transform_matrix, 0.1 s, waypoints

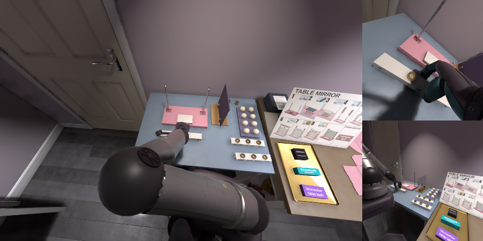R 326 316 32, 0 0 -100, 96 27 0, 30, tips 15 23 124, 24 68 125, 6 68 125, -10 43 56, -22 42 51. Base. Camera 5 181 745, 49 19 -85, 36 -93 0
matrix: -0.272 0.962 -0.004 0.326 0.962 0.272 0.001 0.316 0.002 -0.003 -1.000 0.032; gripper: 0.030; thumb: 0.015 0.023 0.124; index: 0.024 0.068 0.125; middle: 0.006 0.068 0.125; ring: -0.010 0.043 0.056; little: -0.022 0.042 0.051
base: 0.000 0.000 0.000

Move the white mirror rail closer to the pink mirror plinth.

matrix: -0.267 0.964 0.001 0.326 0.964 0.267 0.003 0.316 0.002 0.002 -1.000 0.028; gripper: 0.016; thumb: 0.019 0.058 0.111; index: 0.022 0.050 0.119; middle: 0.005 0.051 0.118; ring: -0.010 0.043 0.055; little: -0.021 0.041 0.052
